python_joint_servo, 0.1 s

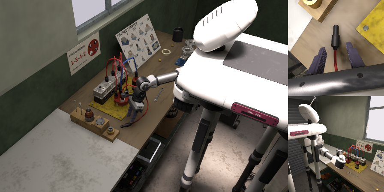R joints 91 80 -106 141 -100 66 -2, 545 -11 59, 13 37 -92, 79 -60 -13, 44. Torso joints 668. Base. Camera 30 824 1145, 34 -65 -68, -87 -49 4
arm.servo_j([1.594, 1.401, -1.851, 2.458, -1.747, 1.148, -0.038])
arm.gripper.move(0.044)
torso.move(0.668)
base.move(0.000, 0.000, 0.000)

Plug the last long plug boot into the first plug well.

arm.servo_j([1.569, 1.358, -1.910, 2.433, -1.825, 1.132, -0.022])
